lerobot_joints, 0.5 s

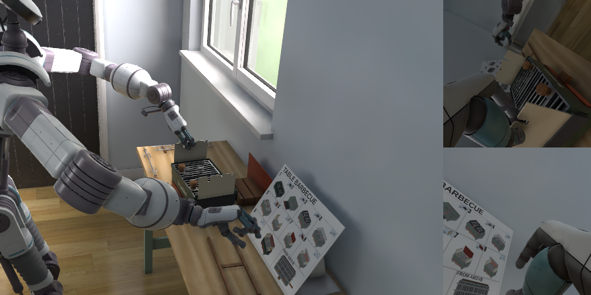R joints 83 75 -115 110 -22 -76 125, 647 -569 178, 59 -41 -70, 57 -40 72, 24, tips 21 27 153, 22 89 155, 8 54 93. L joints 77 51 -83 110 75 -33 -42, 668 67 213, 51 -9 -85, 2 100 -10, 0, tips 21 -49 153, 30 -66 155, 6 -68 154. Torso joints 561. Base. Camera 43 -1601 1053, 38 82 -43, 92 -39 7
{"right_j1.pos": 82.9, "right_j2.pos": 74.9, "right_j3.pos": -114.8, "right_j4.pos": 110.2, "right_j5.pos": -21.7, "right_j6.pos": -75.9, "right_j7.pos": 124.6, "right_grip.pos": 20, "right_thumb_x.pos": 20.6, "right_thumb_y.pos": 27.2, "right_thumb_z.pos": 152.8, "right_index_x.pos": 22.0, "right_index_y.pos": 89.3, "right_index_z.pos": 154.5, "right_middle_x.pos": 8.4, "right_middle_y.pos": 53.8, "right_middle_z.pos": 92.6, "left_j1.pos": 76.5, "left_j2.pos": 50.9, "left_j3.pos": -83.3, "left_j4.pos": 109.6, "left_j5.pos": 74.6, "left_j6.pos": -33.4, "left_j7.pos": -42.3, "left_grip.pos": 0, "left_thumb_x.pos": 21.3, "left_thumb_y.pos": -49.3, "left_thumb_z.pos": 152.8, "left_index_x.pos": 29.6, "left_index_y.pos": -66.3, "left_index_z.pos": 154.8, "left_middle_x.pos": 6.4, "left_middle_y.pos": -67.8, "left_middle_z.pos": 154.2, "t1.pos": 560.9, "forward.pos": 0.0, "left.pos": 0.0, "turn_left.pos": 0.0}

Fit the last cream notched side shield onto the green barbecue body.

{"right_j1.pos": 82.9, "right_j2.pos": 74.8, "right_j3.pos": -114.8, "right_j4.pos": 110.1, "right_j5.pos": -21.7, "right_j6.pos": -75.9, "right_j7.pos": 124.6, "right_grip.pos": 20, "right_thumb_x.pos": 20.1, "right_thumb_y.pos": 26.7, "right_thumb_z.pos": 152.8, "right_index_x.pos": 21.5, "right_index_y.pos": 89.1, "right_index_z.pos": 154.5, "right_middle_x.pos": 8.1, "right_middle_y.pos": 54.6, "right_middle_z.pos": 92.4, "left_j1.pos": 76.0, "left_j2.pos": 50.8, "left_j3.pos": -83.4, "left_j4.pos": 109.3, "left_j5.pos": 74.4, "left_j6.pos": -33.0, "left_j7.pos": -42.7, "left_grip.pos": 0, "left_thumb_x.pos": 22.6, "left_thumb_y.pos": -55.4, "left_thumb_z.pos": 150.7, "left_index_x.pos": 29.6, "left_index_y.pos": -61.8, "left_index_z.pos": 153.3, "left_middle_x.pos": 6.4, "left_middle_y.pos": -65.3, "left_middle_z.pos": 153.2, "t1.pos": 560.8, "forward.pos": 0.2, "left.pos": 0.0, "turn_left.pos": 0.0}
